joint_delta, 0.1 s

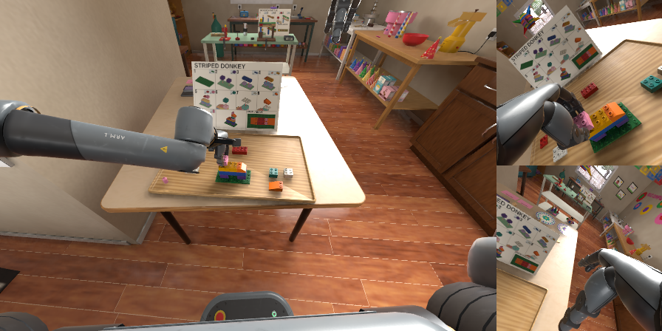R joints 109 65 -66 62 -102 95 -145, 644 -242 1152, 0 0 -100, 95 -30 0, 96, tips 17 -13 122, 29 106 123, 6 107 125, -18 107 121. L joints 102 68 -104 131 54 -58 92, 537 65 832, 1 -1 -100, -99 13 -1, 26, tips 17 -25 123, 25 -68 124, 6 -68 124, -13 -42 57. Torso joints 469. Base. Camera 130 -4 1224, 68 -3 -73, -5 -100 0

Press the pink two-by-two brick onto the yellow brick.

R500499500500500500500500t500500500 L493505498503485506507485t503474491i499514496m500513495r500500500 B500500500
